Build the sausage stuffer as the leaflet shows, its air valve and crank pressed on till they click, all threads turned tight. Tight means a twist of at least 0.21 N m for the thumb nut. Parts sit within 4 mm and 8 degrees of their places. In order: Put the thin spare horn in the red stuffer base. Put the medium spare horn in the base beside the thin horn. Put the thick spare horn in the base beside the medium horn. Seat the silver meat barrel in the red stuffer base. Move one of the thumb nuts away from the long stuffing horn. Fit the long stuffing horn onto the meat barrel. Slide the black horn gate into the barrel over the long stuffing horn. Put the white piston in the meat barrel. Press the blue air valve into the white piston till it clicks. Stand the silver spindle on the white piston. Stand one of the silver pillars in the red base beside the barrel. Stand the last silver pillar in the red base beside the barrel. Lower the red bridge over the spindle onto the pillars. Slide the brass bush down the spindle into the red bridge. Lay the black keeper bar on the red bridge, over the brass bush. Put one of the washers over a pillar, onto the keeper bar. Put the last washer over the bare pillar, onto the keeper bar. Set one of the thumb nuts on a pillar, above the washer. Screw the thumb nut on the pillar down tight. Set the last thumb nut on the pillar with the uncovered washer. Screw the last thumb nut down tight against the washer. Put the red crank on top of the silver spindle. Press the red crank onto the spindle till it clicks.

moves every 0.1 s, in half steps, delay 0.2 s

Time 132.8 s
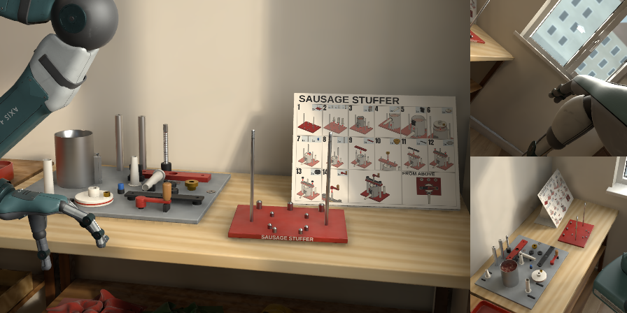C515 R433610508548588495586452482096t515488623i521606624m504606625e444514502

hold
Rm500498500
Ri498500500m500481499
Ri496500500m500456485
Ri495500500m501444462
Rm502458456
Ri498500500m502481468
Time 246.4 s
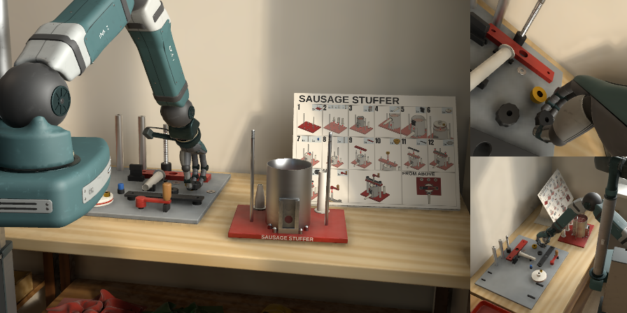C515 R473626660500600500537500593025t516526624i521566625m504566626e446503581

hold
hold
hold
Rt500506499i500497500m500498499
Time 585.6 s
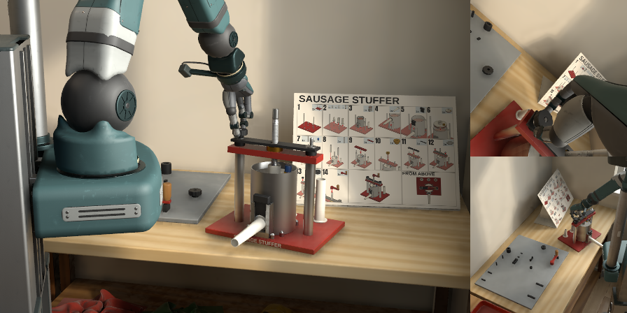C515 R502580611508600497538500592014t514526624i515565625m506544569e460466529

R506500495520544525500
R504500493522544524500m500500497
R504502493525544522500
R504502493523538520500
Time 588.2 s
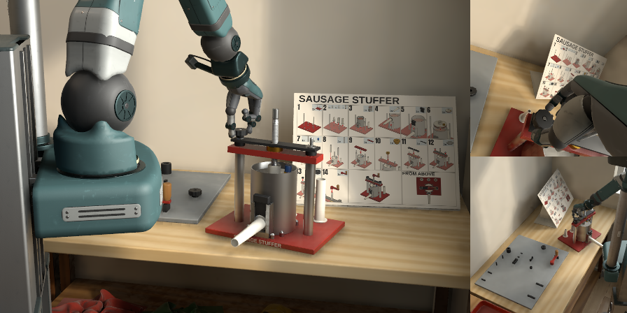C515 R503580611491599508564499577024t515520624i515574625m507544574e461465528

R489500503486438458500
R489502501491440455500
R490502499494448458500t500505500i500495500
R492502498497458463500
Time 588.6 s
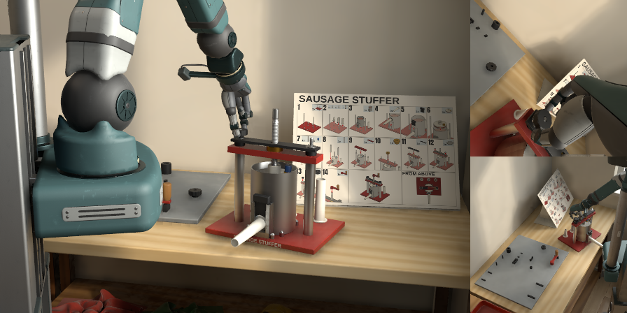C515 R502579611518598496525500597024t515520624i515574625m507544574e460465529

R494500498499472475500i500495500
Rt500504500i500495500
Rt500499500i500495500
R500500500500500500500t500499500i500495500
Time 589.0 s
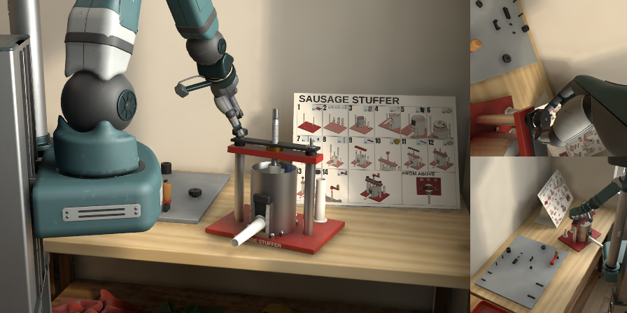C515 R502580611543590502495500600018t515524624i515570625m507544574e458465528

R502500501501504504500t500506499i501495499
R502500501500512513500t501520495i502484495m500500498
R504500501499524523500t503530490i505473489m500500497
R506498502501534530500t503533488i505470487m500500497
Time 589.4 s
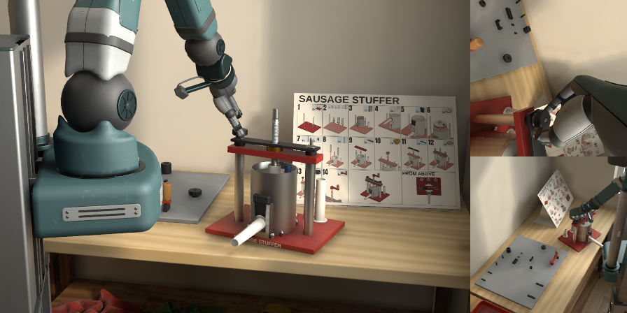C515 R502579611544590503493500600017t515523625i515567626m507544574e458465528

R508498500503540532500t505533488m500500497
R506498500505542533500m500500497
R506498500507544531500m500500497
R507498498510544530500t507533488m500500497
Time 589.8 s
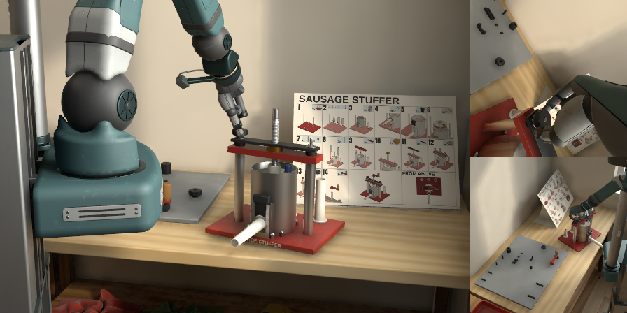C515 R502580611525597497516499599013t513526624i518565625m507544570e459465529

R507500498512546529500
R506500495515546528500t509533487m500500497
R506500495517546526500
R506500495520544525500
